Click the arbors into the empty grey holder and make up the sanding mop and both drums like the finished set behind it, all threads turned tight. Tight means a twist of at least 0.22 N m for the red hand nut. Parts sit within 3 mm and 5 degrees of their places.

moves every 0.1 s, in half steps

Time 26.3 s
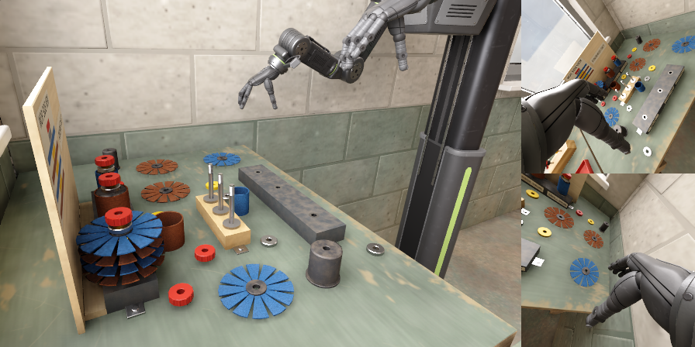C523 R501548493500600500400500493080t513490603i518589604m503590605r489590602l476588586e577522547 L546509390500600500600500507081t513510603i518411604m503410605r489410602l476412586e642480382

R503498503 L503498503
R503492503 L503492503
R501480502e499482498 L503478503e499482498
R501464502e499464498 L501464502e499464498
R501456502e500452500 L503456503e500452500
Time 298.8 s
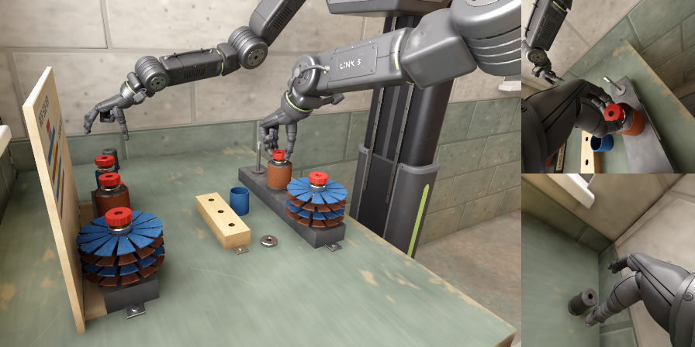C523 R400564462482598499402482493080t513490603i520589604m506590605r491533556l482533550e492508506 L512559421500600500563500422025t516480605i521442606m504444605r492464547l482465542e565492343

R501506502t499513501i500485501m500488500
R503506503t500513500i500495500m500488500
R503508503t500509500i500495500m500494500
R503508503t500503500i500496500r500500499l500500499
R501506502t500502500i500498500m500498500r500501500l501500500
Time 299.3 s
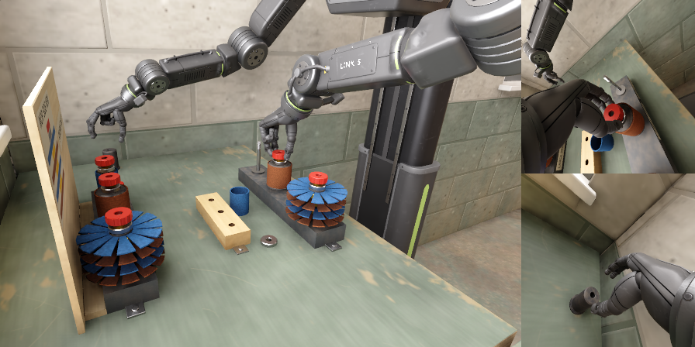C523 R400566462482598499402482493056t512506605i520573605m505576605r491533556l482533550e492508505 L512559421500600500563500422025t516480605i521442606m504444605r492464547l482465542e565492343

R501506502t500504500
R501506502t501510499i500498500m500496499r500500499l500500499
R503508503t500500499i501500500m500498500r500499500l499500500
R503508503t500497500l500500501
R504508502i500501500r500500501l500500501
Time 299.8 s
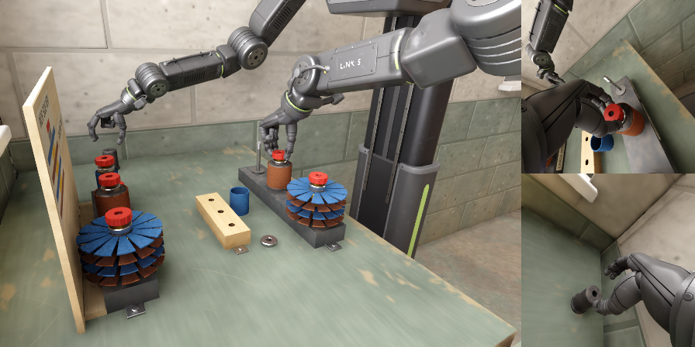C523 R400568462482598499402482493049t513510604i520571605m505572605r491533555l482533550e492508504 L512559421500600500563500422025t516480605i521442606m504444605r492464547l482465542e565492343

R503512500
R503520500
R503530500
R503536503
R503534503
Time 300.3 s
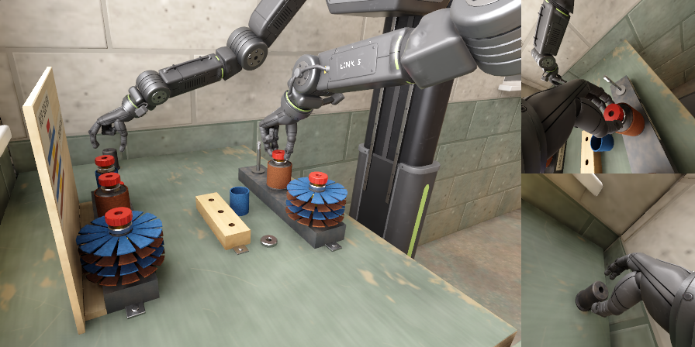C523 R400573462482598499402482493053t513506604i520572605m505572605r492534556l482533551e492509501 L512559421500600500563500422025t516480605i521442606m504444605r492464547l482465542e565492343

R503526500
R503518500
R501512502
R503506503
hold
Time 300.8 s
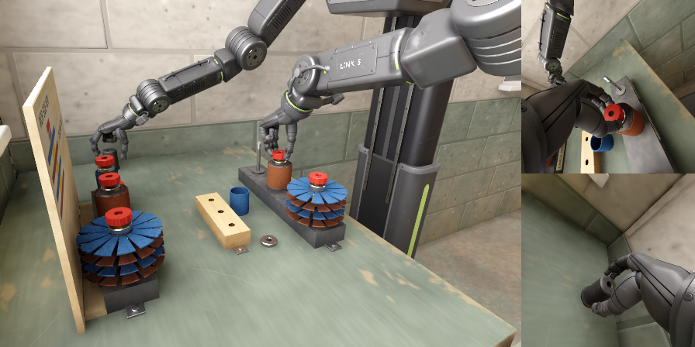C523 R400578462482598499402482493053t513506604i520572605m505572605r492534556l482533551e491508498 L512559421500600500563500422025t516480605i521442606m504444605r492464547l482465542e565492343

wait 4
R503498503
hold
hold
hold
Rt500505500i500495500m500495500 Lt494484495i499510497m501505498
Lt500501500i500501500m500501500
Rt500505500i500495500m500495500 Li500499500m500499500
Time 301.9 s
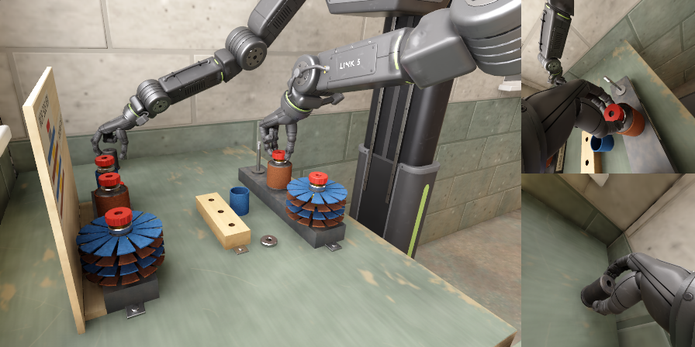C523 R400578463482598499402482493045t513510604i520568605m505568605r492534556l482533551e492508498 L512559421500600500562500422027t517482605i521441606m504444605r492464547l482465542e565492343

Rt500504500i500495500m500495500 Lt499501500i500498500m500498500
Rt500504500i500495500m500495500 Lt498501500i500498500m500497500
Rt500504500i500495500m500495500 Lt499502500i500497500m500498500
Rt500504500i500495500m500495500 Lt498507500i499493500m501491500r500502502l500501503
Rt500504500i500495500m500495500 Lt497511499i499489499m501487500r500501502
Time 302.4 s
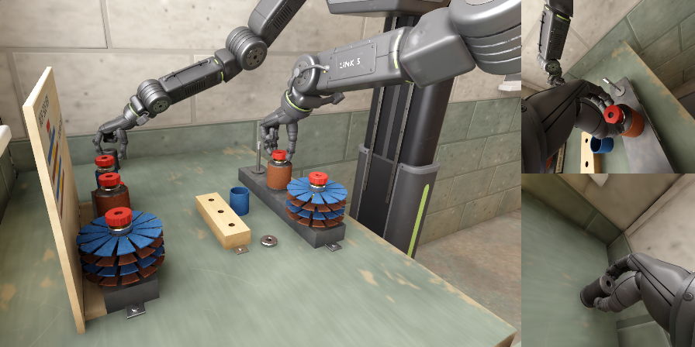C523 R400578463482598499402482493034t513515605i520562605m505562605r492534556l482533551e491508498 L513559422500600500562500421035t516486605i521437606m504439605r492464548l482465543e564492343

Rt500499500i500499500m500495500 Lt497510499i499489499m501487500r500502505l500502505
Rm500495500 Lt498506500r500500504l500501502
Rt500505499i500497499m500499499r500500499l501500499 Li500497500m501497500r500501503
Rt501512498i500494499m500498498r500500498l501500498 Lr500500502l501500501
Ri500495499r500500497
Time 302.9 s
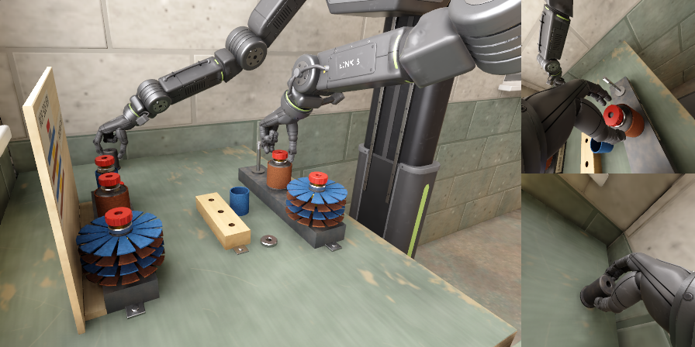C523 R400578463482598499402482493031t513516604i520560605m505559605r492534555l482533549e491508498 L513559422500600500562500421057t513496605i520426605m505427605r492466553l482467547e564492343

Ri499495499m500496499l501500498 Lr500500502
R503488500t501511498i499494499r500500498l501500498 L503492500l500500501
R504476502i499493499m500495499r500500498 L503482500l500500501
R517460499500500503500t501512498r500500498l500500498 L496474495501502502500r500500501l500500501
R540446495r500500498l500500498e531514549 L484472487504504502500l500500502
